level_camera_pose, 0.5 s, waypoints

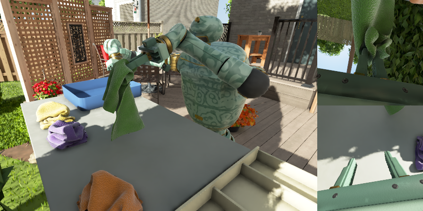R -180 260 900, 30 80 -53, -63 -25 -73, 61. L -93 113 590, -79 40 -47, 51 -1 -86, 11. Base. Camera 1232, 0 39 92, 100 -1 0
R455565475530580447437475427061 L477528397421540453551499414011 B500500500

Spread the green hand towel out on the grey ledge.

R459566470546563438427488433061 L484517402418534455548500412005
